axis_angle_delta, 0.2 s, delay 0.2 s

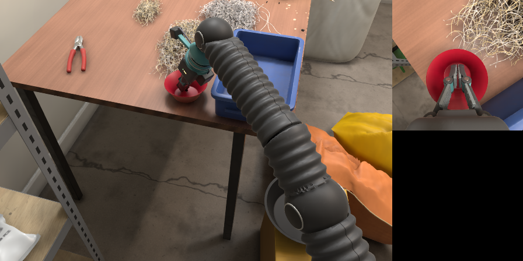R 648 -577 27, 40 -26 -88, -54 -84 0, 2. Camera 411 101 649, 19 -64 -75, -96 -28 -1

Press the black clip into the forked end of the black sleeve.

position: -0.2 0.7 -0.1; rotation: 0.53 0.85 0.00 1.5; gripper: 0.6
